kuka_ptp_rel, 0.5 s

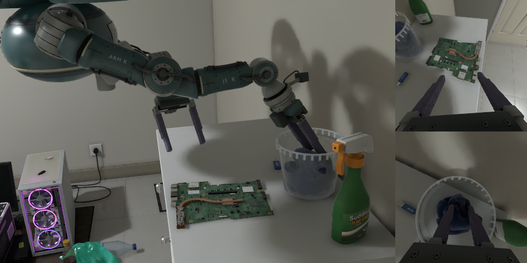R joints 58 17 -16 38 18 -63 161, 568 -309 1058, 52 -10 -85, 21 -95 24, 34. L joints 45 -2 -72 93 -139 69 4, 280 -182 1060, 14 -60 -79, -97 -23 0, 80. Torso joints 738. Camera 124 -1236 1512, 16 91 -37, 98 -20 -6

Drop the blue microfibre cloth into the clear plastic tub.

R: PTP_REL {A1 -1.47, A2 2.63, A3 4.97, A4 25.50, A5 -1.49, A6 -23.74, A7 2.44}
R: GRIP(70.6)
L: PTP_REL {A1 0.02, A2 0.01, A3 0.01, A4 0.08, A5 0.01, A6 0.07, A7 0.04}
